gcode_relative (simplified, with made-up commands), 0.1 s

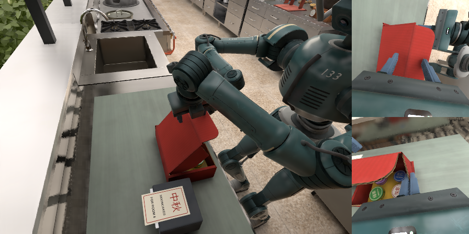R 500 -83 130, 85 3 -52, 6 -100 5, 2. L 514 16 213, -21 -35 -91, -98 1 22, 62. Base. Camera 681 386 588, -22 -69 -69, -96 27 4

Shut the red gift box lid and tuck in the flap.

T1 G91 G1 X0.0 Y0.0 Z0.0 A0.0 B0.0 C0.0 S3.9
T2 G91 G1 X0.8 Y0.5 Z-7.6 A0.1 B2.8 C0.1 S58.1
